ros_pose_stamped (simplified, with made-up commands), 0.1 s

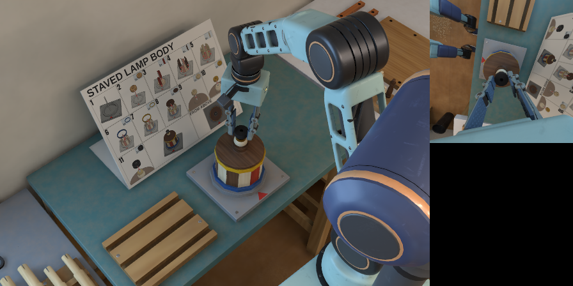R 455 -67 1013, 0 0 -100, 85 53 0, 35. Base. Camera -162 518 2028, 48 -39 -78, -62 -78 1
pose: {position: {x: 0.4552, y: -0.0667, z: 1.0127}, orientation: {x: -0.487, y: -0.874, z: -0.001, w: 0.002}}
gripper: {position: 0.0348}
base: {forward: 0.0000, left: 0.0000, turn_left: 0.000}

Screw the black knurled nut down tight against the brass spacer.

pose: {position: {x: 0.4558, y: -0.0676, z: 1.0128}, orientation: {x: -0.668, y: -0.745, z: 0.002, w: 0.002}}
gripper: {position: 0.0215}
